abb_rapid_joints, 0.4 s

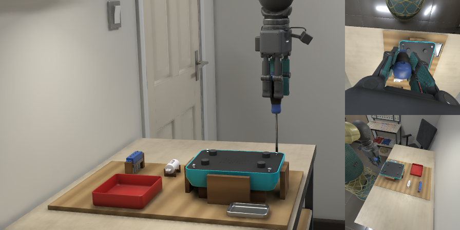R joints 151 30 58 124 -44 -71 86, 499 -30 1107, 1 0 -100, 28 96 0, 30. Torso joints 527. Base. Camera 395 1362 1339, 25 -95 -20, -97 -25 -4
MoveAbsJ [150.8,29.9,57.7,123.6,-43.6,-70.7,86.4], vmax, fine, tool0;
g_MoveTo 30.3;
Set_torso [526.8];
Set_base [0.0,0.0,0.0];

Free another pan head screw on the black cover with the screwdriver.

MoveAbsJ [140.8,33.9,68.6,123.5,-49.7,-77.5,40.5], vmax, fine, tool0;
g_MoveTo 0.3;
Set_base [-0.1,0.1,0.0];
